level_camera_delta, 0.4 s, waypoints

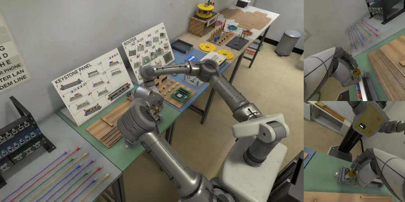R 67 901 845, 0 100 0, 51 0 -86, 29, tips 15 28 134, 25 73 135, 7 74 135, -11 44 71. L -84 901 661, 0 100 0, 53 0 85, 29, tips 15 -28 134, 25 -73 135, 7 -73 135, -11 -43 71. Base. Camera 995, 3 71 71, 100 -5 0

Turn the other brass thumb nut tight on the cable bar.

R500500502500505499490t501505500i500495500m500495500r500500499 L499500501500505500489t501495500i500507500m500507500r500500500 B500500500
